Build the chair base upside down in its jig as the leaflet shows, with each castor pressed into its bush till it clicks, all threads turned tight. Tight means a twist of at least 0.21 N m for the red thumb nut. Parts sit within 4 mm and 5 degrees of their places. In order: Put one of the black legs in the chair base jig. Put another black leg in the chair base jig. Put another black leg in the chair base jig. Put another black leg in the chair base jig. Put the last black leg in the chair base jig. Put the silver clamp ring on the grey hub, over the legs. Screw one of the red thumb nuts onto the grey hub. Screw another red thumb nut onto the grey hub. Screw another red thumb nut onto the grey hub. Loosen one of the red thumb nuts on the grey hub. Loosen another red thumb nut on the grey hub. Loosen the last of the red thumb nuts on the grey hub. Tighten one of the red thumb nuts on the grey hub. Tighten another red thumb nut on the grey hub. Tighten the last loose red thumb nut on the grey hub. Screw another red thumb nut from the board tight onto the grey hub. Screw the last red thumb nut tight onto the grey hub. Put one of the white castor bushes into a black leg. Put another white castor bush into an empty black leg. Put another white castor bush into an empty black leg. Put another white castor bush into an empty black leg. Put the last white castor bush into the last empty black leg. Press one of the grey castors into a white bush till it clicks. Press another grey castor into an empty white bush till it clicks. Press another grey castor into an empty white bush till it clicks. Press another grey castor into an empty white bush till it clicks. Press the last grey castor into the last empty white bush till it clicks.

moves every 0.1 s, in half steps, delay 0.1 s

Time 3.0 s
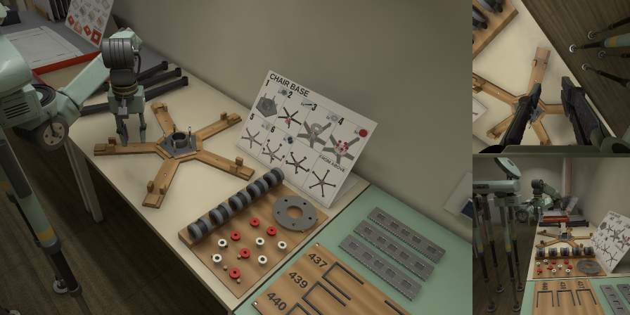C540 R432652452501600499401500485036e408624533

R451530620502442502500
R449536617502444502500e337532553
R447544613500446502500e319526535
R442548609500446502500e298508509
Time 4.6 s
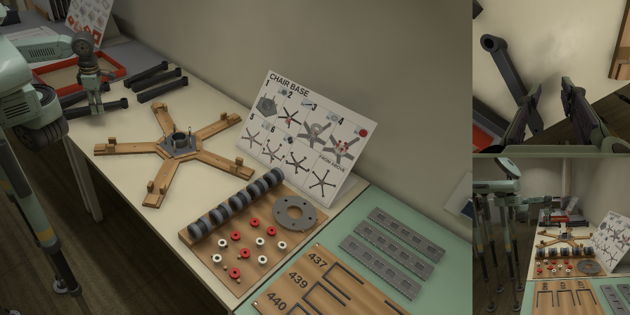C540 R374687540500600499518499402036e289638510

R436508554502466500500
R463504530502482500500
R487500512502492502500
hold
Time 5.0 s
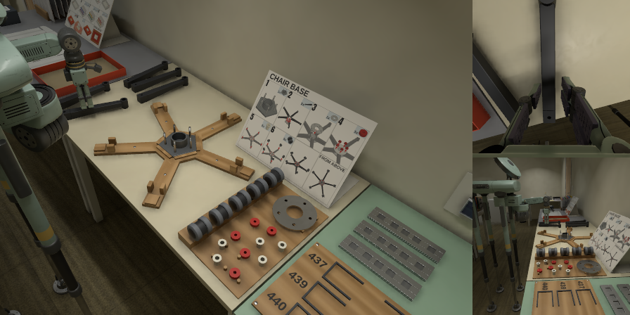C540 R360689551501600499541499409036e284640502

hold
R500500502
hold
hold
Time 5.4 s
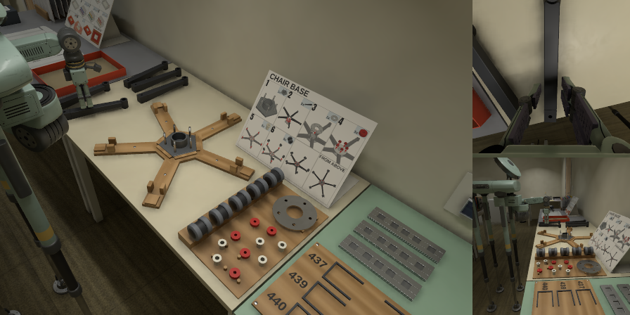C540 R359689552500600500543500410036e284640502

hold
R517490506
R532482514
R540484517
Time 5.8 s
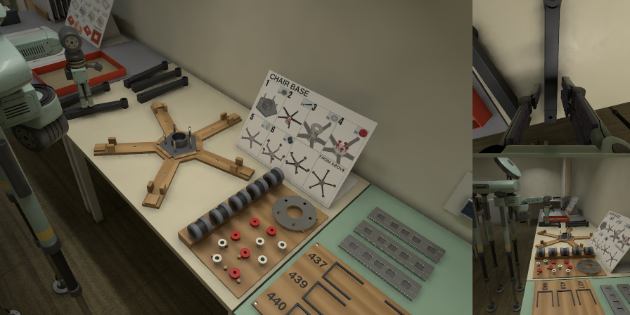C540 R361688553500600500543500410036e285639503

R536490518
R521496510
R509500505
hold
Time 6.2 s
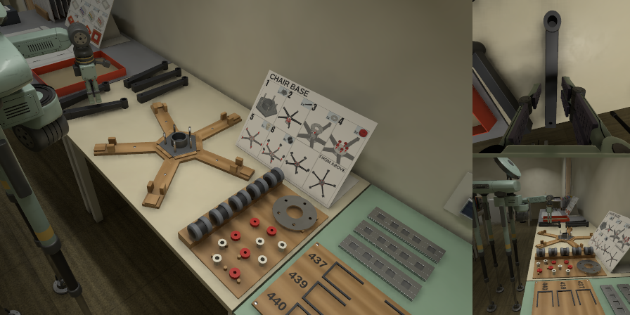C540 R367686556500600500543500410036e290637510

R500500500
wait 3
R494500497
R485502494
R470508485500502500500
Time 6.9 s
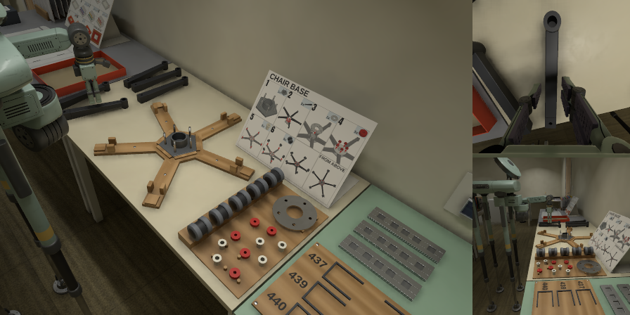C540 R367686555500600500543500410036e290637510

R459514481
R464514484
R477512491
R489506495
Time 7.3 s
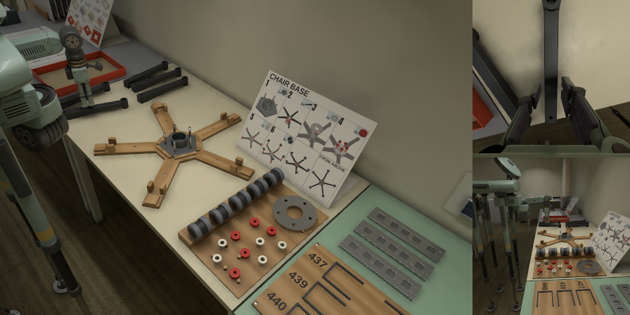C540 R360688552500600500542500409036e285639503

hold
R500500500
hold
hold
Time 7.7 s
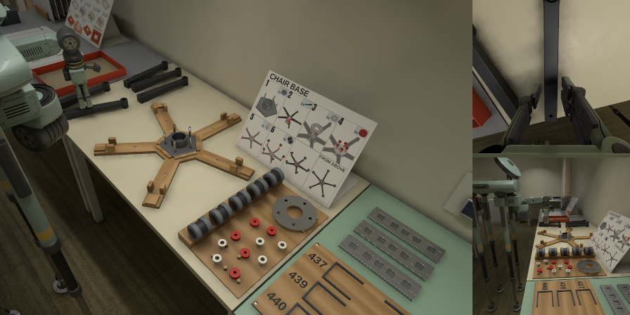C540 R359689552500600500542500409036e284640502

hold
R500508502
R502518502
R502536502
R502546500
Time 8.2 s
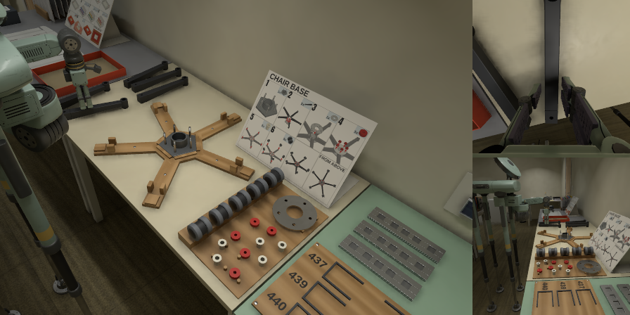C540 R359691552500600500542500409036e284641502

R500540500
R500526500
R500512500
hold
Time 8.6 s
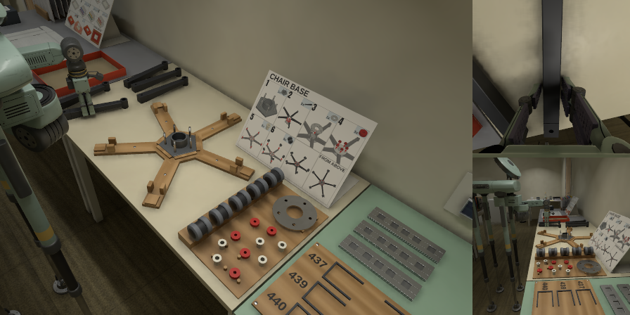C540 R359699552500600500542500409036e284644503

hold
R500500500500500500464
hold
hold
hold
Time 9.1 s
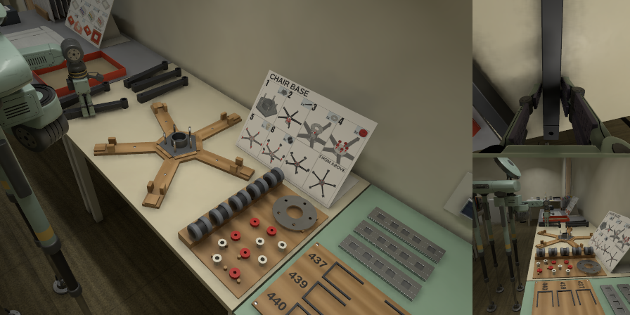C540 R359699552500600500542500409032e284645503

hold
hold
hold
hold
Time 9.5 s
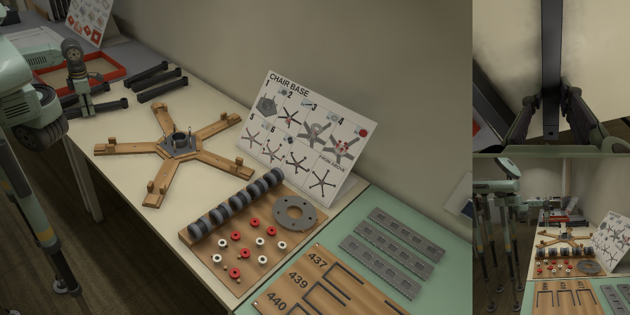C540 R359699552500600500542500409028e284645503

hold
hold
R500490500
R504474500500498500500
R518442496500490500500
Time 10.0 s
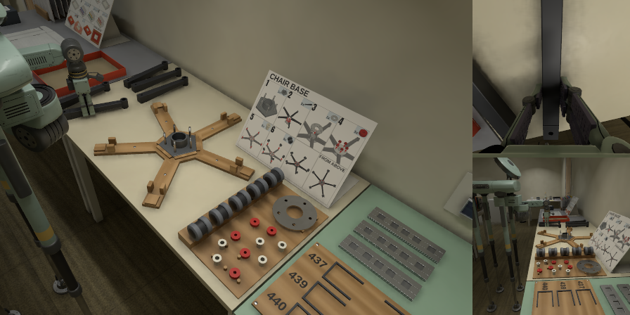C540 R359699552500600500542500409027e284644503

R539416491500478500500
R575408485500460500500
R604426478500444500500
R624454474500434498500
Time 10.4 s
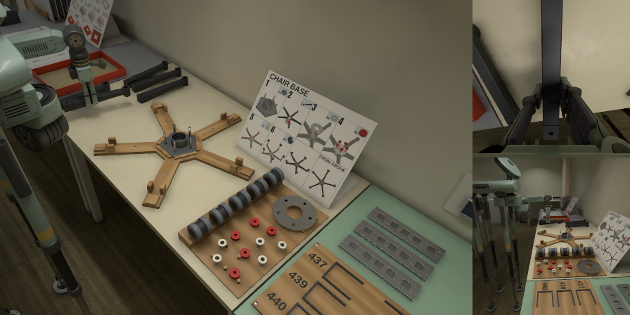C540 R367684550500600500556500417027e289634507

R632478471500428498500e588454578
R633494471500428498500e592482586
R638500472500426498500e603498591
R634500472500426498500e610504584
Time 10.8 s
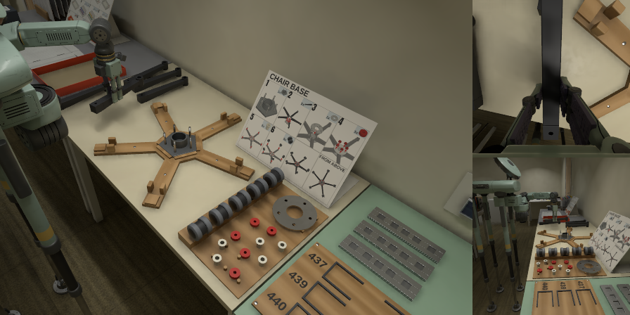C540 R394678545499600500589501454027e307623523

R635500470500426498500e622508579
R635500470502426498500e626504564
R630500473502428498500e627510554
R616500475502436498500e615504537
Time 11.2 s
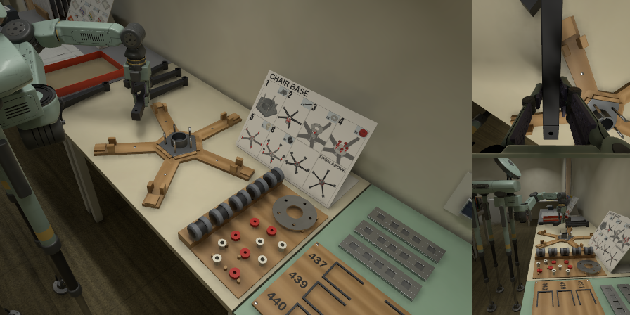C540 R418678539499600499600501498027e331623539

R592502479500450498500
R557506489500468498500
R526508497500484498500
R506506501
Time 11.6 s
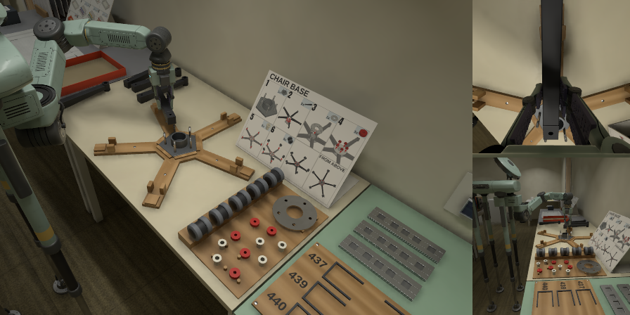C540 R440678535499600500592501539027e351622544

hold
hold
R500500500
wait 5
R498500500
R498504502
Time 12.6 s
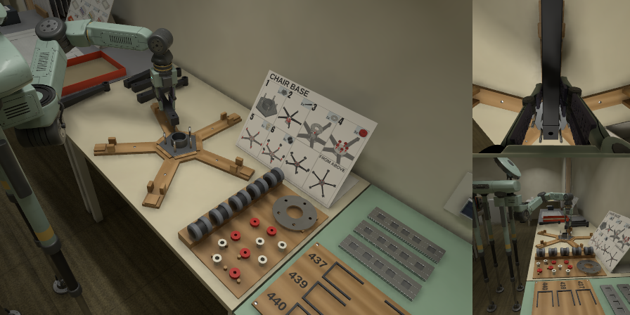C540 R442679534500600500590500543027e352622544

R500512502
R500520500
R500526498
R500524500
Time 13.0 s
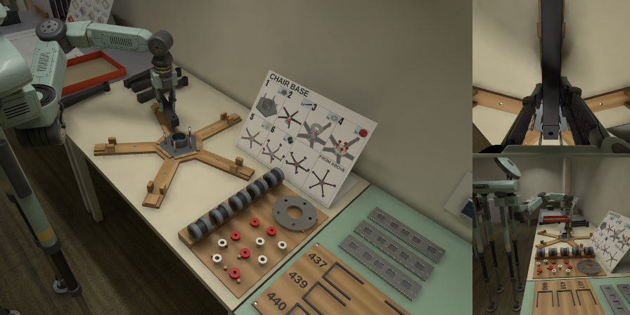C540 R442682535500600500590500543027e352623545

R500520500
R500514500
hold
hold
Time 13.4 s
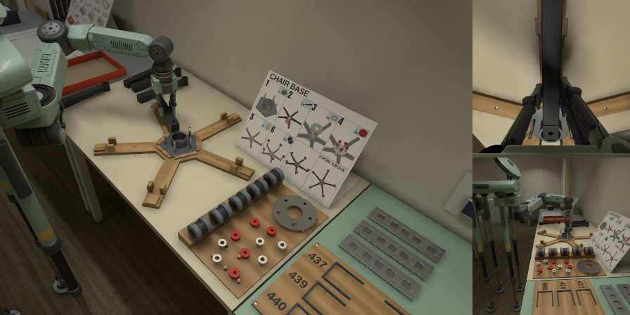C540 R442686535500600500591500542027e352625545

hold
hold
R500504500
R500512500
R500526500
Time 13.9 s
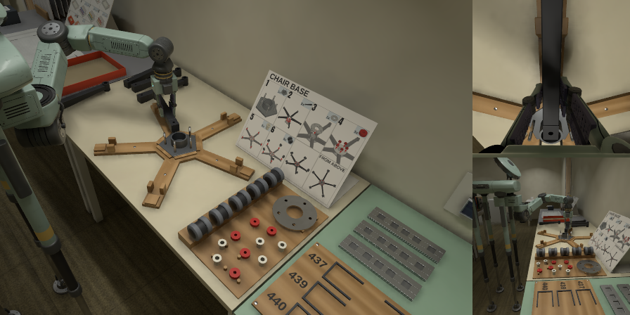C540 R442687535500600500590500543027e352625545

R500536500
R500530500
R500518500
R500506500
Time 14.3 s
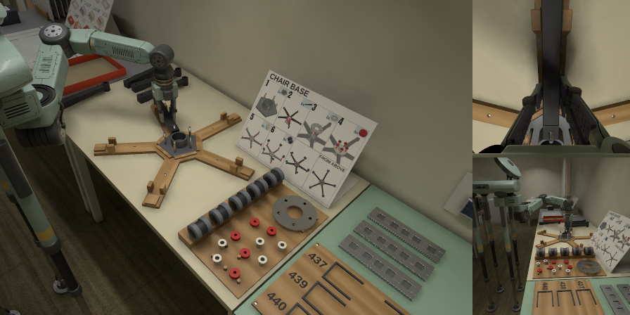C540 R442694535500600499591500543027e352628546

hold
hold
R500500500500500500510
R500500500500500500509
hold
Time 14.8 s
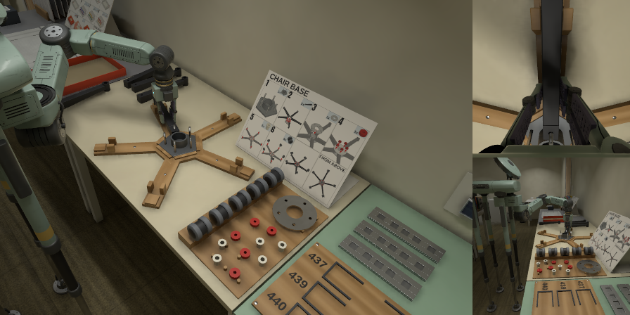C540 R442694535500600500590500543028e352628546

hold
hold
hold
R500488500
R500474500
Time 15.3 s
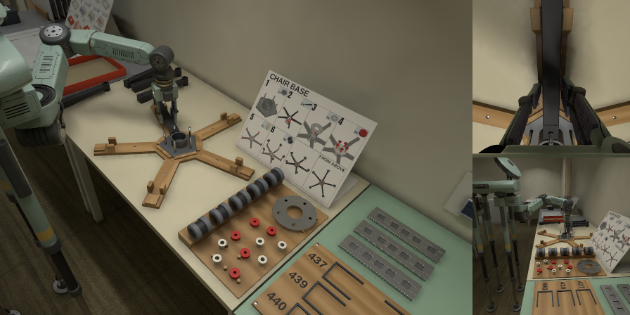C540 R442694535500600500591500543037e352628546

R500456502
R497446510500506500500
R490458533500520500500
R479482563500536502500e480520504
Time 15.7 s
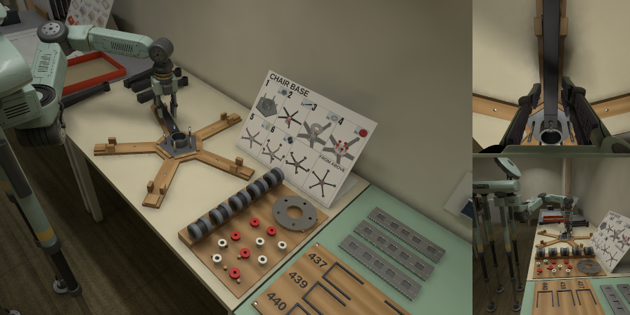C540 R441686535500600500591500541037e351625545

R471496594500554500500
R465500617500570500500
R460500625502576500500
R459502632502580500500
